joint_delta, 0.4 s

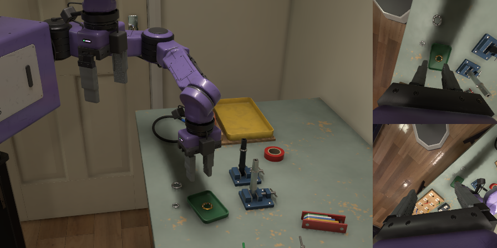R joints 151 15 58 92 116 102 -156, 423 -28 386, 0 0 -100, 0 100 0, 94. L joints 86 32 90 83 53 105 158, 565 131 113, 1 0 -100, 64 76 0, 37. Torso joints 763. Camera 887 -689 730, -35 81 -48, 92 40 0

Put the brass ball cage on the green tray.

L531521504557507539516500
